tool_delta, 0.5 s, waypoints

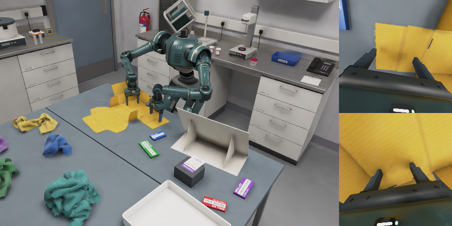R -236 1013 1768, 0 100 0, -90 0 -44, 75. L -52 979 1537, -5 100 6, -59 -8 80, 100. Base. Camera 1028, 2 53 85, 100 -4 0

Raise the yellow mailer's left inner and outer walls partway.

R500500516501500500501 L492484510503499500500 B500500500
